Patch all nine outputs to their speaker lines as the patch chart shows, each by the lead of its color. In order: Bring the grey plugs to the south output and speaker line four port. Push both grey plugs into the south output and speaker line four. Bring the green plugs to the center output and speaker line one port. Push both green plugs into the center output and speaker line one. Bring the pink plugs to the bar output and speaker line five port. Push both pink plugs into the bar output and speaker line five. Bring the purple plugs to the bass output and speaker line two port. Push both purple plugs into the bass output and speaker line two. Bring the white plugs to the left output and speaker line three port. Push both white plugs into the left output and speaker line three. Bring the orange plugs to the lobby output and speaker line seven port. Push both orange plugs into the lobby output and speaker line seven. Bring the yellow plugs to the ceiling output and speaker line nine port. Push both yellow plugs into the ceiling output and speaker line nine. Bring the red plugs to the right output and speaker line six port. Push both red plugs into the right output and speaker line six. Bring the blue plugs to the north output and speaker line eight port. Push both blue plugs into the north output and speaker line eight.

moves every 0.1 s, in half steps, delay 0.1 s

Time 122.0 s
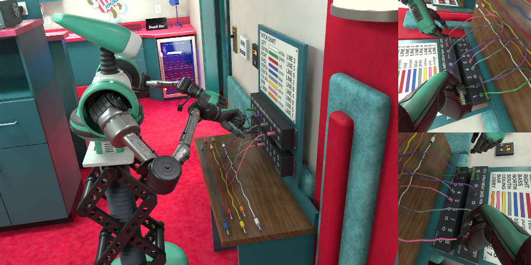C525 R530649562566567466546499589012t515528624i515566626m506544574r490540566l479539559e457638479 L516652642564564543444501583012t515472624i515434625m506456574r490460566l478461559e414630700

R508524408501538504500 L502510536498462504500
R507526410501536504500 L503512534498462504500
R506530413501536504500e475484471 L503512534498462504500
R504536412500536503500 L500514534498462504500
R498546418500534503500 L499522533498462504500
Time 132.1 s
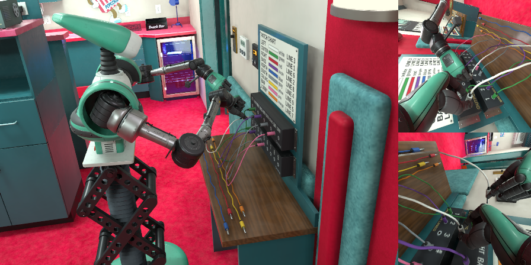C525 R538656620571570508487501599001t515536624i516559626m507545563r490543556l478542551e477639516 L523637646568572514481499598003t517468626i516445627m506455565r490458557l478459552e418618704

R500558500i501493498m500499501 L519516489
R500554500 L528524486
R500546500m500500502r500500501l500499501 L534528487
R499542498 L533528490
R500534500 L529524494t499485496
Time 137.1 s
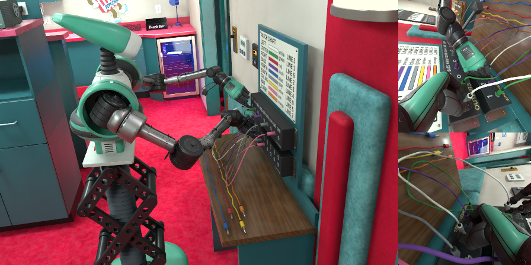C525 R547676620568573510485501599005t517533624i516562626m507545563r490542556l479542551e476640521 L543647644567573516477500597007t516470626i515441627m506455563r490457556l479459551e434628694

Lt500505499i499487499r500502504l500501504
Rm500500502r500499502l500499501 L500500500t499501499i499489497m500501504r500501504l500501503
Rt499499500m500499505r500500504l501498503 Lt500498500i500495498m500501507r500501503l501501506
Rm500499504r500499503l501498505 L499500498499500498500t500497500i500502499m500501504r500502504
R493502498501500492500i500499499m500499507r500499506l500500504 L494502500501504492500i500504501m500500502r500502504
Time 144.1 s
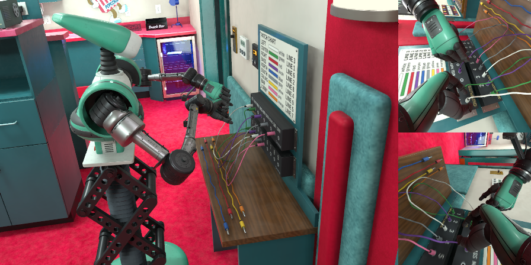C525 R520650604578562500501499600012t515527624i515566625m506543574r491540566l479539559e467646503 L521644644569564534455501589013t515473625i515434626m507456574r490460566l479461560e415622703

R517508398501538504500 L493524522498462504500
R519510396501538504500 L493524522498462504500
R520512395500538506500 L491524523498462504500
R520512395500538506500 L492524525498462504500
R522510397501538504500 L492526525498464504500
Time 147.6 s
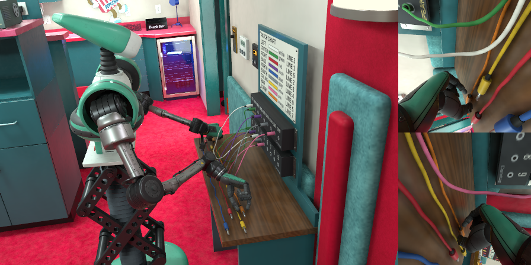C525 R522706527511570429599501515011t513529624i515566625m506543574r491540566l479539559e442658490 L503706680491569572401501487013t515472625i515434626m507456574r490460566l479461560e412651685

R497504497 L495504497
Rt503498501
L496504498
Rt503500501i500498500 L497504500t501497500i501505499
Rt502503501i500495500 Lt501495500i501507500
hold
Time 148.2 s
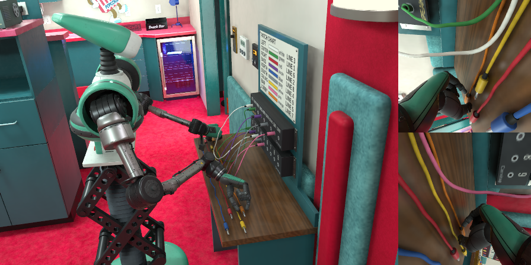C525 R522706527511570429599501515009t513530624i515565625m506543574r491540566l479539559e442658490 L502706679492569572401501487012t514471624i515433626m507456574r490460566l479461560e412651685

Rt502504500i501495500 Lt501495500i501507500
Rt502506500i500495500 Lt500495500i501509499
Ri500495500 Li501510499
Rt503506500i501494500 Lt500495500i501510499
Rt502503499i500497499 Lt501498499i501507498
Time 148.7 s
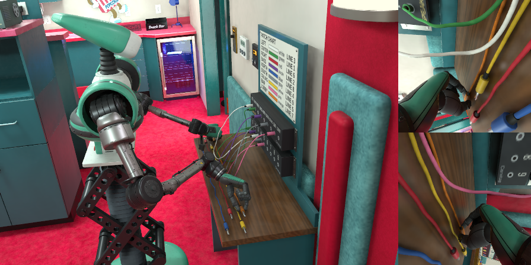C525 R522706527511570429599500515003t513533625i515559626m506543574r491540566l479539559e441658490 L502705679492569572401501487003t514465625i515438627m507456574r490460566l479461560e412651685

Rt503510497i502491497m500500499r499500499l500500499 Lt501493497i502511496m500500499r500500499l500500499
Rt503516495i502485495m500500497r500500497l500500497 Lt502488495i503516494m500500497r500500497l501500497
Rt504519494i503482494l501500497 Lt502485495i503518494
R499500498i503483494m500500497r500500497 L497500500i503518494m500500497r500500497
R499494498m500500497r500500497l501501498 L497494500m500500497r500500497l501500497
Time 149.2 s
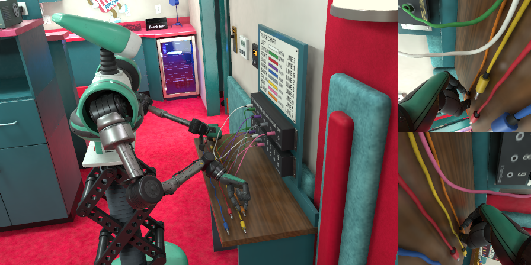C525 R522706527511570429599500515001t513535625i516558626m506544572r490540563l479539557e441658490 L502705679492569572401501487000t515463624i515440626m507456571r490460563l479461557e412651685

R500484497m500500497l500500498 L497484500m500500497
R500472497t503513496i502488496m500500497r500500497l500500498 L500474500t501490497i502512496m500500497r500500497
R500462500t502509498i501492498m500500497r500500497l500500498 L500462500t500494498i501508497m500500497r500500497l500500498
R500458500i501491497m500500497l500501498 L500458500t500493498m500500497
R500470500m500500497r499501498 L500472500r499499498l500499499
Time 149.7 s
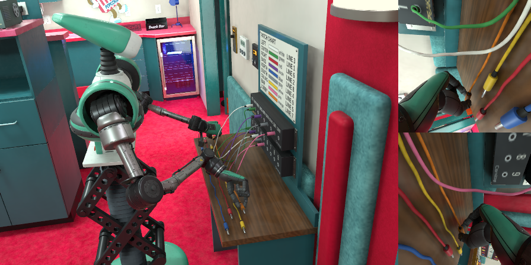C525 R522700527511570429599500515001t514535625i516558626m506544567r490540559l479540554e442657489 L502699679491569572401501487002t515465624i516441626m507456567r491460559l479461554e412649687

Rm500501498l500501499 Li501508498l500499499
hold
L498498501r500498500
hold
hold
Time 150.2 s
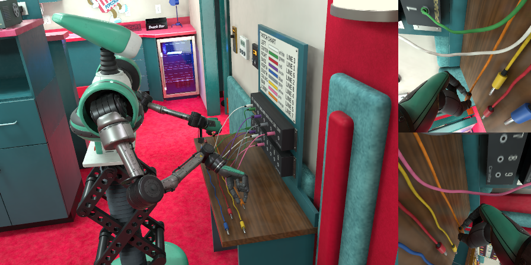C525 R522697527511570429599501515002t514534625i516557626m506545565r490541558l478541552e442657488 L502697679491569572401501487002t515465624i516441626m507456565r490459558l479460553e412649688

L500500500
hold
R499500498 L500500500500502500500
R490498498500496500500 L489498499500504500500
R476494497500494500500 L473494497500506500500
R454490495500490500500 L452490494500512500500e466464534
R437488491500484500500 L437486491500520500500
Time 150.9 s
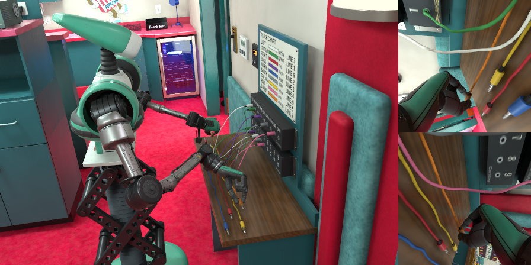C525 R519697526513570430598501518002t514534625i516557626m506545565r490541558l478541552e439656484 L498696679494569572400501491002t515465624i516441626m507456565r490458558l479460553e408645691

R431482494500478500500t501512496r500501500e466464439 L435480480500526500500t500491497l500499500
R436476500498474501500t502513496i502490497m500500499r500502499 L444472466500528500500t500490497i502510497m500499499r500500499l500499499
R458470513498470501500t501515495i502488496l500501499 L471464451500532500500t500488496i502512496m500499498r500499498
R484462522500468500500t502515495i503486495m500500498 L500460439498536501500t500487496i502513495
R505458530500466500500t502513496i502487496r500501499 L524456429500538503500t501489497i502512496l500500499
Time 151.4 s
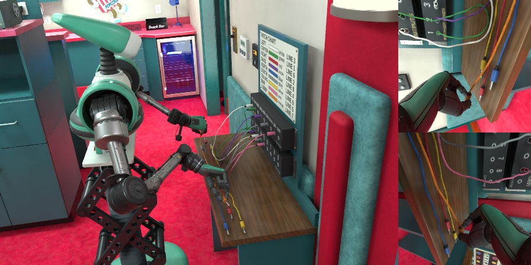C525 R505690527529569434591500541001t513535625i516558626m506545564r490543557l478541552e433646471 L487689670513569571402501518002t515465624i516441626m507455564r490457557l478459552e400633700

R517454535500464500500t502511497i501489496l500500499 L535452425500538500500t501487496i502513496
R523452539501462502500t502509498i501491497l501500500 L538448422500538500500t501486495i502514495
R524450537501462502500t502511497i501489496m500500501 L538446425500538500500t502484495i503516495m500500499
R523450533500464500500t502513496i502489496 L536438435500538500500
R526450527500464500500t502515496i501487496m500500499 L534428447497538500500
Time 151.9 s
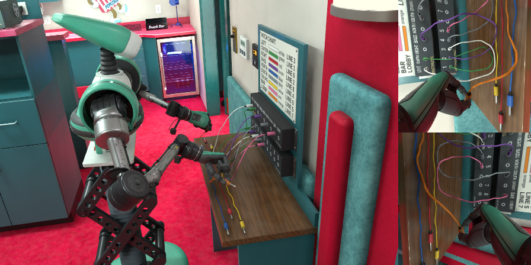C525 R510678537549570448572501569002t513534625i516558626m506545564r490543556l478542551e437638467 L497676649536569563414499550002t515464624i516441626m507455563r490457556l478459551e407636698

R528446521501462502500t502516495i502486495m500500499 L530414464497540500500i502516494
R530444514501462502500t503517494i503484494 L526404478500540500500
R533444508501464502500t503517494i503483494l500500499 L526400481500538500500
R535444504501464502500r500500499 L526406478497536500500
R535442501501462502500 L530422461497532500500
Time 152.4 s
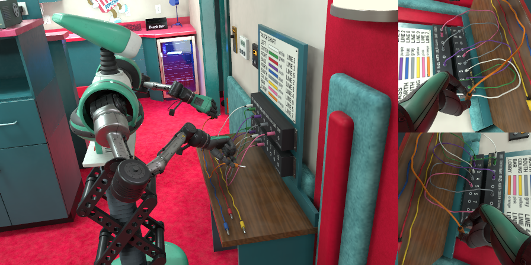C525 R519664542563570467545501589001t513535625i516558626m507545563r490543556l478542551e440625461 L505652640555569546436499577001t515464624i517441626m507455563r490457556l478459551e413625703

R537442500501462502500 L534442444498530501500
R537442500503464503500 L537466423498526501500
R538442499503464503500 L539482408498522501500
R540442500501464502500 L540492397498522501500
R537444500501464502500 L540494394500522500500t503487496i501514495l500499500
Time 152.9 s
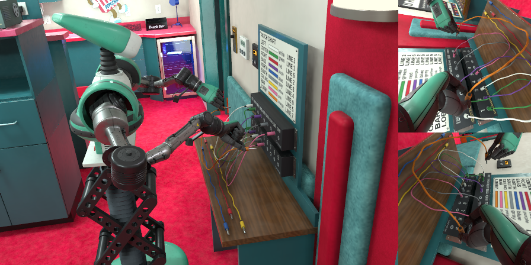C525 R529648544569571491512501599001t513535625i516558626m507545563r490543556l478542550e443615459 L515641621564570531457499590001t515464624i517441626m507455563r490457556l478459551e433634691

R531452502501470502500 L539494395500520500500t503485495i501515494
R524460503501476502500 L540494397498520501500
R515474503501482502500 L540494397498520501500
R508484501502490499500 L539496398498520501500
R503494500502496499500t503513496i502488496 L542498405498520501500
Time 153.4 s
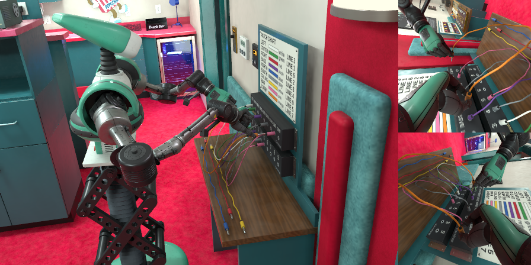C525 R535638545569572508489500599001t513535625i516558626m507545563r490543556l478542550e448616461 L526640592567571518475499597002t516465625i516442626m507455563r490457556l478458551e454637671

Rt502509497i501491497l500500501 L544502417498518501500
Rm500500501r500500501 L550510438497514500500
Rm500500502 L552522463497508500500
Rr500499502l501499501 L548536485497504500500
L540548500
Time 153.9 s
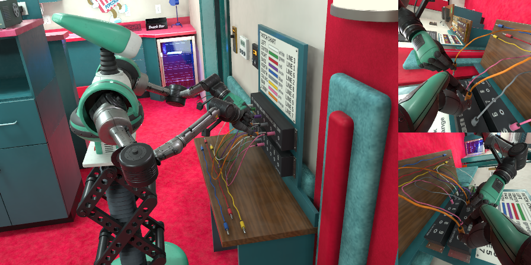C525 R536637545569572508488500599002t513535625i516558626m507545564r490543557l478542551e448616461 L539643574568572509488499599002t516465625i516442626m507455563r490457556l478458551e462635657

L526556506
L515562505
R503502503 L508564503t501487496i502512496
R508508509 L503564503t500491497i501508498
R516518515 L501558502t500492497i501507498m500500501l501501500
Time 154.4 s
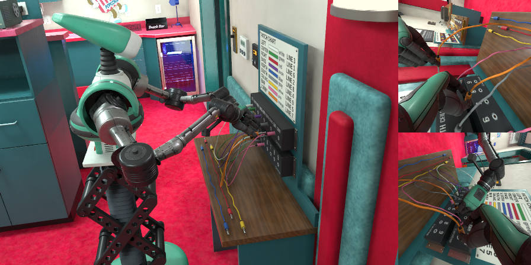C525 R536638546569572508488500599002t513535625i516558626m507545565r490542558l479541552e449617462 L544658575568572509488500599002t516465625i516441626m507455563r490457556l478458551e458641657

R523524520 L501556502t500493498i502509497m500500502r500500501l501501501
R528528521 L500550500i502510497
R530528519 L498542501r500501501
R526524515 L498534501
R521516509 L498528501
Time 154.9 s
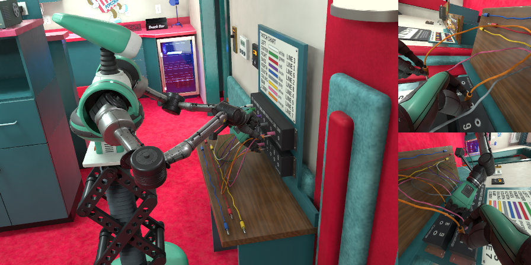C525 R543645551569572509488500599002t513535625i516558626m507545565r490542558l479541552e455623468 L545672575569572509488500599003t515466625i516442626m507455564r490458557l478459552e455645656

R515510503 L500520500
R508506501 L500512500
R503504500l500500501 L500504500
R500500500
hold
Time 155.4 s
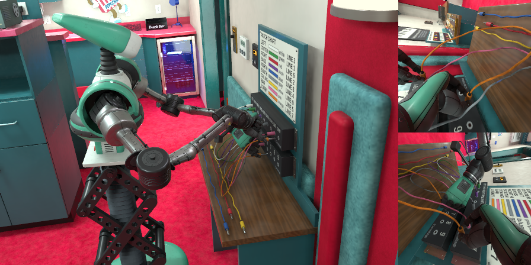C525 R546647551569572508488500599002t513535625i516558626m507545565r490542558l478541552e456625469 L545676575569572509488500599003t515466625i516442626m507455564r490458558l478459552e455646656

hold
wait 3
R501500502498500501500 L502500499
R503500500 L504500499500498500500
R506500500498498501500 L507498499500496503500
R508498501498498501500 L507498499500494503500
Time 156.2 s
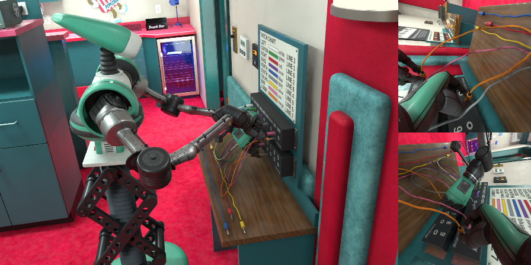C525 R546647551569572508488500599002t513535625i516558626m507545565r490542558l478541553e457625470 L545676575568572509487499599003t515466625i516442626m507455564r490458558l478459552e455645655

R511498501500500503500 L510500499500496503500
R511500501500500503500 L508500501
R510500502 L510498502
R510498502 L510498502
R508498501 L508498501
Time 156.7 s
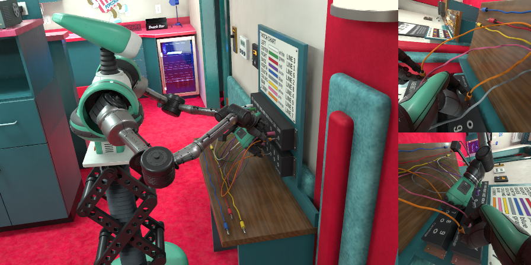C525 R549647552567574508487501599002t513535625i516558626m507545565r490542558l478541553e459625472 L548676575567574511485499599003t515466625i516442626m507455564r490458558l478459552e456645653

R506500500 L506500500
L503500500
hold
R500498500
hold
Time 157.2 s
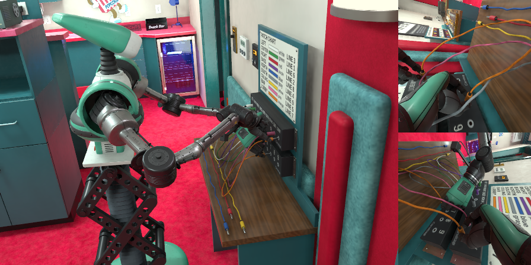C525 R550647552567573508487501599002t513535625i516558626m507545565r490542558l478541553e460626473 L549676575567574511485499599003t515466625i516442626m507455564r490458558l478459552e457644653

hold
hold
hold
hold
R507500502t501512497i502489497 L508500501t500490497i501511497m500501501l500500501
R514500501t502516495i503485495r500500499l500500499 L515498503t501486496i502515495m500501500
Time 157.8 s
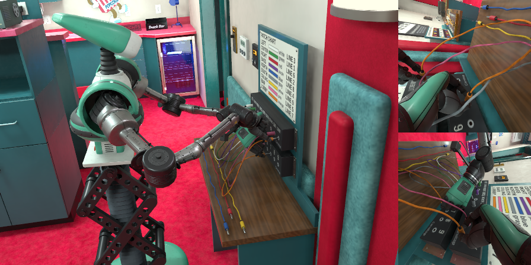C525 R550647552567573508487501599002t513535625i516558626m507545565r490542558l478541553e460626473 L549676575567574511485499599003t515466625i516442626m507455564r490458558l478459552e457644653

R518500503498500501500m500500499r500501499l500501499 L518498503t501485495m500500499r499499499l500500499
R521502503t502519494i503482493r500501498 L518500503
R520502501t501522492i502479491l500501499 L518502503t500482494i503518493
R517504501t502524491i503477490m500500499 L517502504t500479493i503520492m500500499r500500499l500499499
Rt503527489i504474488 L514502504t500477491i504523490
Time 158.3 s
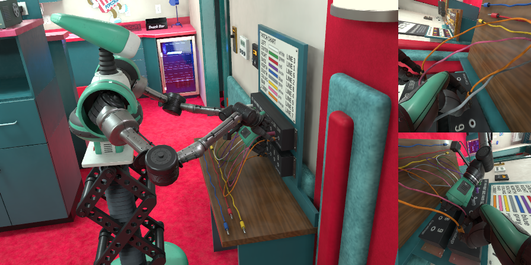C525 R553647552567574508487501599001t514535625i516557626m507545564r490543556l478542551e462626475 L552676575567574511485499599002t517465625i516443626m507455564r489457557l478459551e458643651

R510502499t502522492i504480492 Lt501476490i505524489
Rt500508498i501493498 Lt500482494i503517493m499500502r500500502l500501501
Rt500499500i499501500m500500501 Lt499495498i501503498m499501507r500502506l501502505
Rt499498500 Lt498504500i499494500m500501506r500502505l501503506
Rt499498500i499502500 Lt498506500i499493500m500501508r500502507l501502506
